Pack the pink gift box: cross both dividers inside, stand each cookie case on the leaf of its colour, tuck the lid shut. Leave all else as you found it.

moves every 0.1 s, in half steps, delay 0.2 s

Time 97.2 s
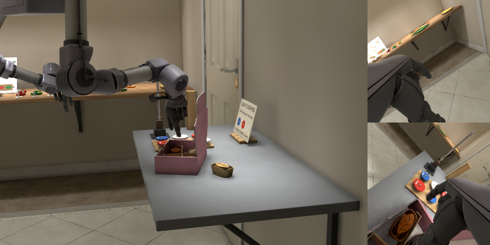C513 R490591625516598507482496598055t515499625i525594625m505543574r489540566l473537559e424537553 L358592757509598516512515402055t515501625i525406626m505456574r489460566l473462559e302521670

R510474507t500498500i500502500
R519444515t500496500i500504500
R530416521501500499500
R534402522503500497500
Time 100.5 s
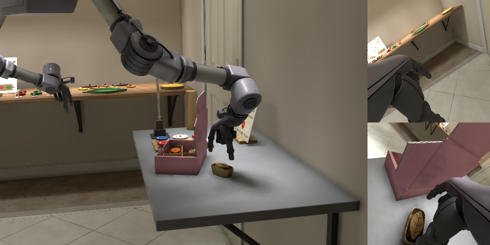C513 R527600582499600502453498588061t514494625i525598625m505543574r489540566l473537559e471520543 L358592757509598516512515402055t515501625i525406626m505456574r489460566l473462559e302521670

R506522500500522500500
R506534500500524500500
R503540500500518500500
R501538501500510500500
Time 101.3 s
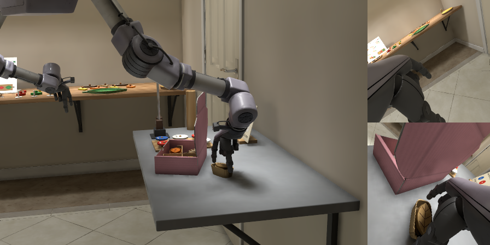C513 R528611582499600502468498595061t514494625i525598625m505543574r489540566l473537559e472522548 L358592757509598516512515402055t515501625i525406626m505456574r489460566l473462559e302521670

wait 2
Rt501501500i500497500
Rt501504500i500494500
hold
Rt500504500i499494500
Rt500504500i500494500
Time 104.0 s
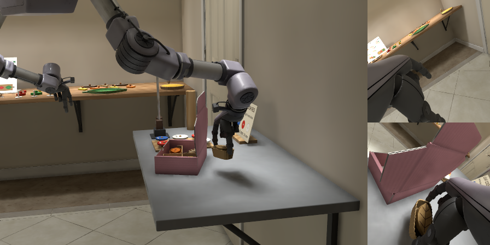C513 R529595587502600503469498595052t515499624i524590626m505543569r488541561l473539555e469519537 L358592757509598516512515402055t515501625i525406626m505456574r489460566l473462559e302521670

R514444607514512483500
R508440607515514484500
R505436607517516485500
R500436608518516487500
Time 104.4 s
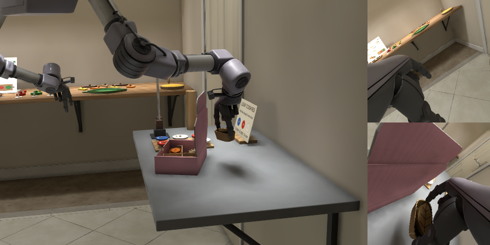C513 R532583608513598511476493597052t515499624i524590626m505543569r488541561l473539555e466523541 L358592757509598516512515402055t515501625i525406626m505456574r489460566l473462559e302521670

R493440603521516490500
R485438602522516491500
R480438599524514492500
R472446590524514495500
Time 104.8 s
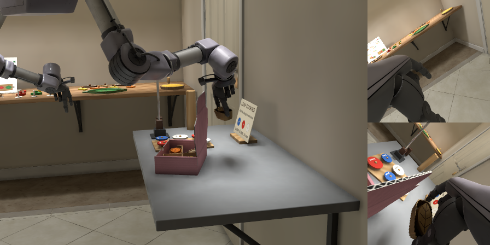C513 R531570631523595522487480597052t515499624i524590626m505543569r488541561l473539555e460529550 L358592757509598516512515402055t515501625i525406626m505456574r489460566l473462559e302521670

R462454577523514499500t499505501
R448462566521514504500
R432480540517516511500
R418496513512518517500
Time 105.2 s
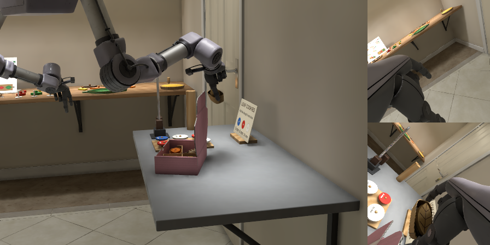C513 R524559648527590535497465594052t514499625i524590626m505543569r488541561l473539555e450535561 L358592757509598516512515402055t515501625i525406626m505456574r489460566l473462559e302521670

R415516479506518520500
R423530454498518520500
R429542432492520520500t502504500
R435550421489524523500
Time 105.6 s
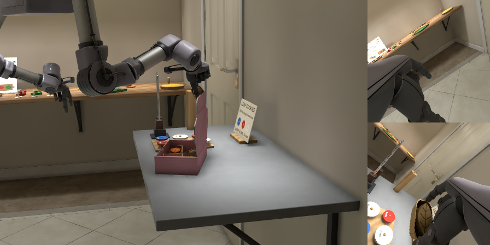C513 R507562646520591535514462591052t514499625i524590626m505543569r488541561l473539555e432538559 L358592757509598516512515402055t515501625i525406626m505456574r489460566l473462559e302521670

R443558412486530523500
R455564408484534523500
R465566406481540520500t500505501i500496500
R471568403479544519500
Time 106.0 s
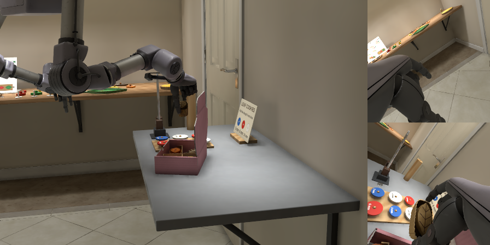C513 R495573628511596524538474589053t515499624i524590626m505543569r488541561l473539555e417534546 L358592757509598516512515402055t515501625i525406626m505456574r489460566l473462559e302521670

R474566406479544516500
R479564409479544513500
R483554423483536509500
R487538447487526505500
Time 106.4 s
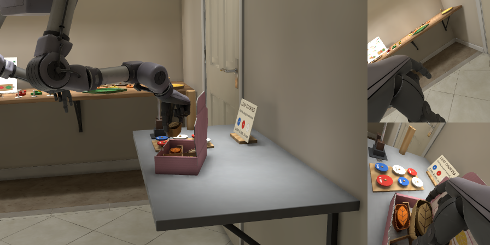C513 R489587607503600507567492574053t515499625i524590626m505543569r488541561l473539555e407529539 L358592757509598516512515402055t515501625i525406626m505456574r489460566l473462559e302521670

R495522470492514503500
R498508490
hold
hold
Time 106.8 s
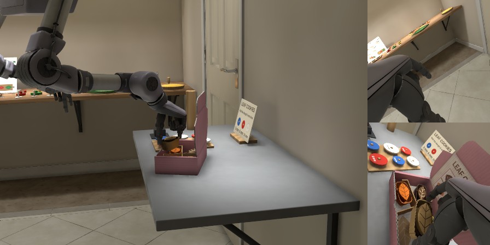C513 R487593599501600501575498566052t515499625i524590626m505543569r488541561l473539555e404527537 L358592757509598516512515402055t515501625i525406626m505456574r489460566l473462559e302521670

R502514504500502500500
R503530506500504500500
R502536504
R500532500
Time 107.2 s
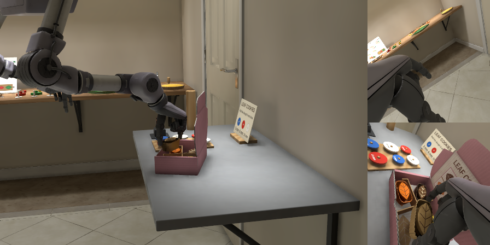C513 R487596600501600501576498565052t515499625i524590626m505543569r488541561l473539555e403529539 L358592757509598516512515402055t515501625i525406626m505456574r489460566l473462559e302521670

R501526499
R500522500
R500520500
R499520499
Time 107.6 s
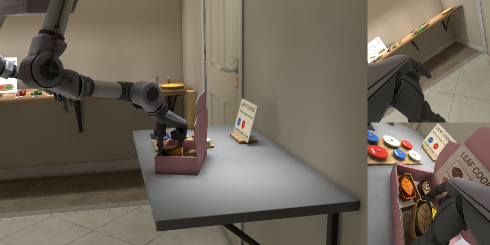C513 R487601600501600501576498565052t515499625i524590626m505543569r488541561l473539555e404530541 L358592757509598516512515402055t515501625i525406626m505456574r489460566l473462559e302521670

R497520497500496500500
R493518496500494500500
R494516497500494500500
R499514499
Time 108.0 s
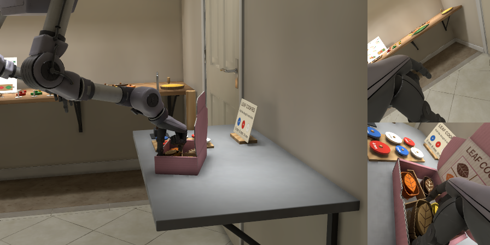C513 R486606600501600501575498567052t515499625i524590626m505543569r488541561l473539555e404530542 L358592757509598516512515402055t515501625i525406626m505456574r489460566l473462559e302521670

R501512501
R500512500
R500508500
hold
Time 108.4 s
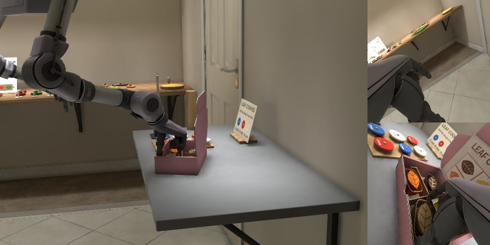C513 R486608599501600501574498568052t515499625i524590626m505543569r488541561l473539555e405530543 L358592757509598516512515402055t515501625i525406626m505456574r489460566l473462559e302521670

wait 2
Rt501504500i500497500
Rt500501500i500499500
Rt500499500i500501500
hold
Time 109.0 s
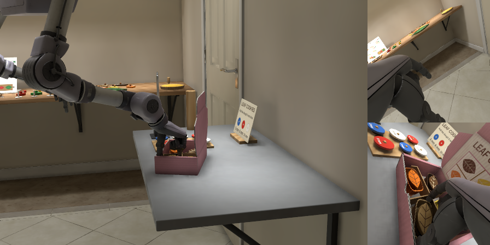C513 R486609599501600501574498568053t515499624i524591625m505543569r488541561l473539555e405530543 L358592757509598516512515402055t515501625i525406626m505456574r489460566l473462559e302521670

Rt500499500i500501500
Rt500499500
hold
R500492500
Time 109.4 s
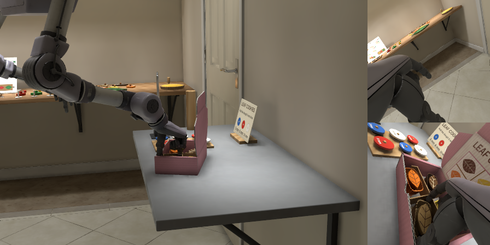C513 R486609599501600501574498568054t515498624i525592625m505543569r488541561l473539555e405530543 L358592757509598516512515402055t515501625i525406626m505456574r489460566l473462559e302521670

R500480500t500499500
R500470500i500502500m500500501r500500501l500500501
R500464500t500501500m500500503r500499503l500499502
R500454500i500502500l500499503
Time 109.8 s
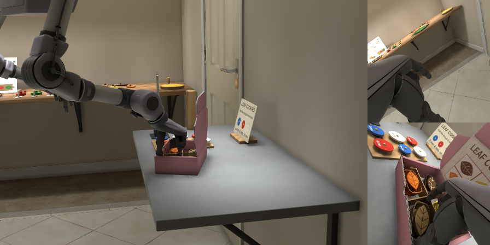C513 R486605599501600501574498567056t515497624i525592625m505543569r488541561l473539555e404530541 L358592757509598516512515402055t515501625i525406626m505456574r489460566l473462559e302521670

R500446500m500500503r500499503
R500444500m500500503r500500502l500500502
R500456500r500500502
R500474500
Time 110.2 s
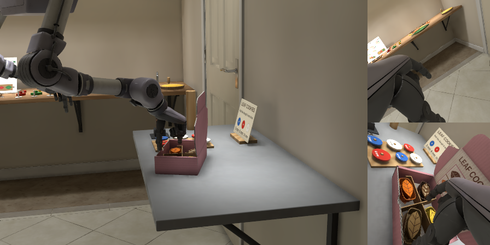C513 R486595599501600501574498567055t515498625i525594625m505543573r489540565l473538558e403528538 L358592757509598516512515402055t515501625i525406626m505456574r489460566l473462559e302521670

hold
hold
hold
R507506504498492496500t500503500i500496500
R514512508497482492500t500504500i500494500
